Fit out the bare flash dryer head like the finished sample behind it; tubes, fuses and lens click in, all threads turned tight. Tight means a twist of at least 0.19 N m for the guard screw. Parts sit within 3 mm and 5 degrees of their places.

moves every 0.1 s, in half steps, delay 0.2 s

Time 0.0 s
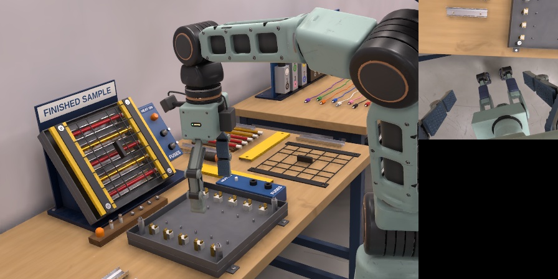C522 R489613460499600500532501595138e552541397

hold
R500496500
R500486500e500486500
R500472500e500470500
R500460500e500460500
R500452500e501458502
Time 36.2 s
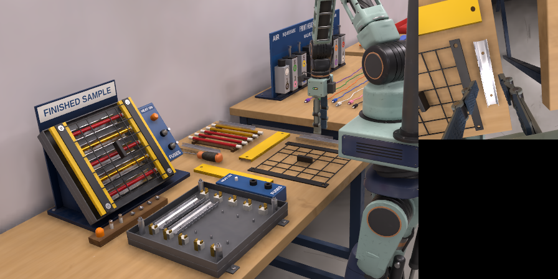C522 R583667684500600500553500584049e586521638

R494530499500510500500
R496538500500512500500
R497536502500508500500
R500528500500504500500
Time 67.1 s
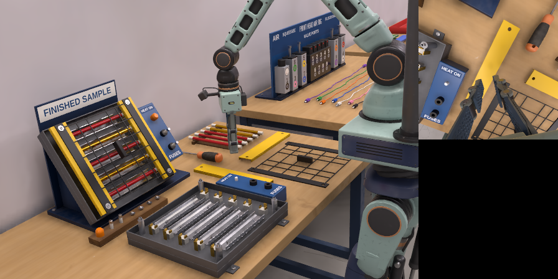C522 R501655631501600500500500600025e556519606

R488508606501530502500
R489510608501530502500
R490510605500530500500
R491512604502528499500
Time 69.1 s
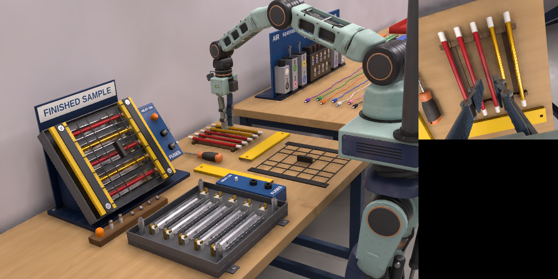C522 R499666706500600500558500581025e550559644

R500536500
R500528500
R500518500
R500508500
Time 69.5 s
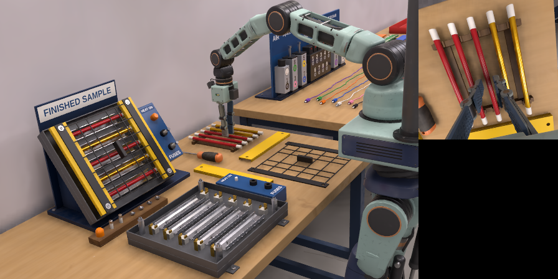C522 R499674706500600500558500581025e549563645

hold
R500500500500500500475
hold
hold
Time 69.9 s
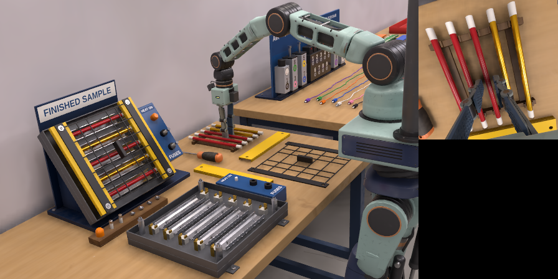C522 R499675706500600500558500581024e549564645

hold
hold
hold
hold
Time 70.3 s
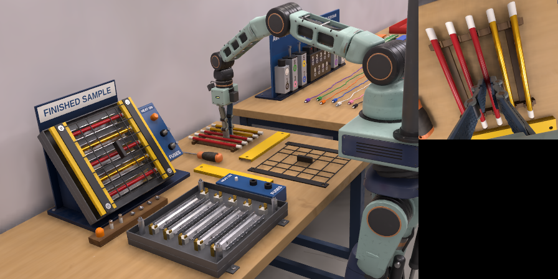C522 R499675706500600500558500581012e549564645

hold
R503478493500496500500
R510456482500492500500
R521442454500480500500
R529444426500470500500
R530446408500464500500
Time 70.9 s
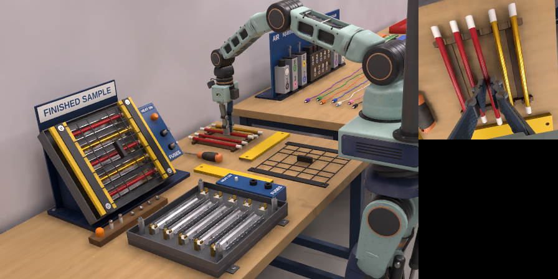C522 R501668701500600501552500585012e551553642

R529450402499460498500
R524456401498460497500
R518460400498462497500
R510464398497462499500
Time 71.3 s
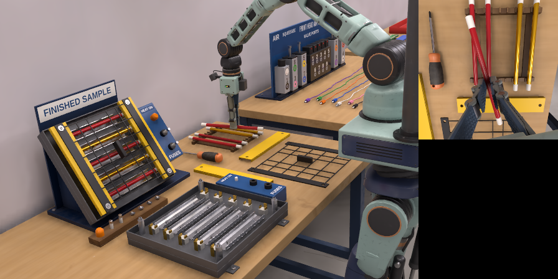C522 R507658683499600501529499596012e557532631

R504468396497462499500
R498472393499462498500
R493476389499462498500
R486482389499464498500
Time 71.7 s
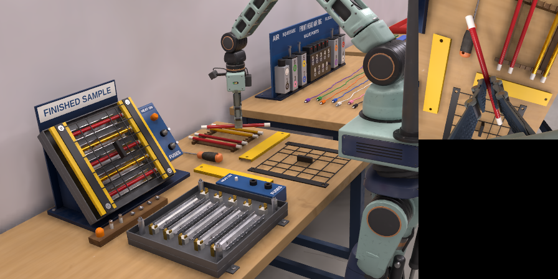C522 R509650661499600501501499600012e563520619

R481486392499466498500
R473492395499466498500
R468496391499466498500
R464500393499468498500
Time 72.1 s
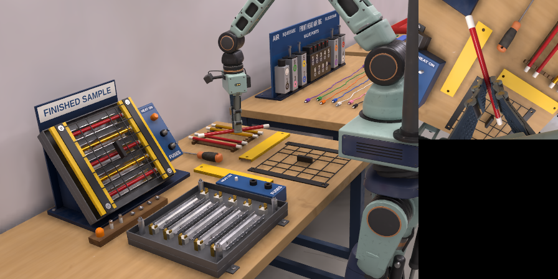C522 R504646634500600501471499596012e564515610

R459504396498470501500
R455508401498474501500
R454510402498474501500
R451516401500474500500
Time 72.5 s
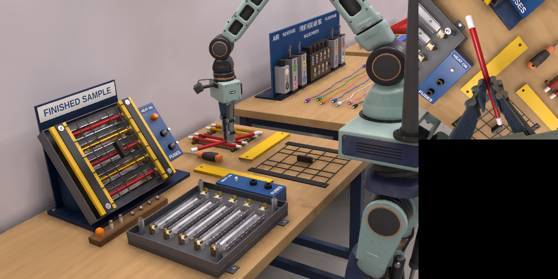C522 R497647614500600501452500588012e559516602

R446518401500476500500
R446522404498478501500
R445524407498478501500
R441526407499478503500
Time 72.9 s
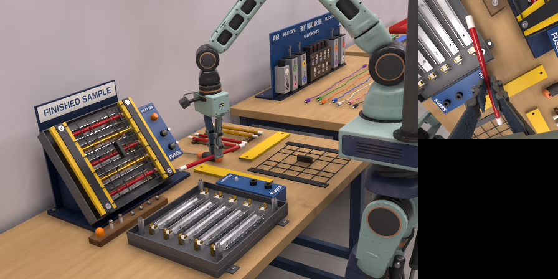C522 R486650593501600501436500577012e549522595

R440528410501480502500
R440532415498482501500
R441534419498482501500
R454532441499488503500
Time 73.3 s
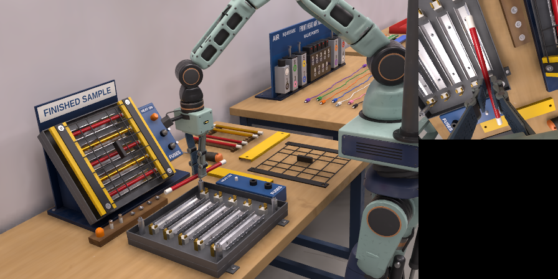C522 R473656572501600501425500566012e538533587

R471526461499494503500
R484514482499496503500
hold
hold
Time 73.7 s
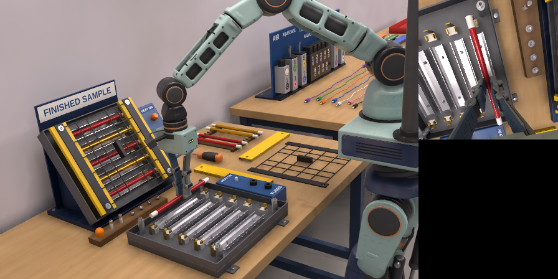C522 R464663561501600501420500560012e532541582

hold
R501514502
R499528503
R498530501
